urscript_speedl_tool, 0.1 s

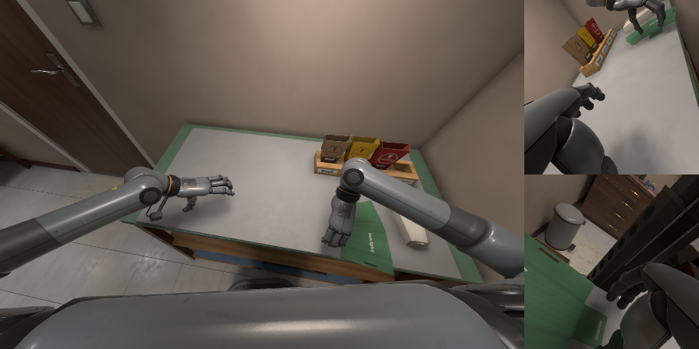R 244 580 190, 0 100 1, -32 1 -95, 62, tips 17 8 124, 27 86 125, 6 86 125, -16 86 121. L -184 556 287, 14 99 6, -91 15 -37, 96, tips 16 37 107, 32 -130 106, 6 -131 108, -21 -131 104. Base. Camera 631, 0 81 59, 100 0 0

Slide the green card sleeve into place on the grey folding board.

speedl(in_tool([-0.005, 0.006, 0.007, -0.02, -0.03, -0.01]), a=5) # right
rq_move(89) # right
set_thumb([0.000, 0.000, 0.000]) # right
set_index([0.000, 0.000, 0.000]) # right
set_middle([0.000, 0.000, 0.000]) # right
set_ring([0.000, 0.000, 0.000]) # right
speedl(in_tool([0.000, 0.000, 0.000, 0.00, 0.00, 0.00]), a=5) # left
rq_move(0) # left
set_thumb([0.000, 0.000, 0.000]) # left
set_index([0.000, 0.000, 0.000]) # left
set_middle([0.000, 0.000, 0.000]) # left
set_ring([0.000, 0.000, 0.000]) # left
set_base([0.000, 0.000, 0.00])
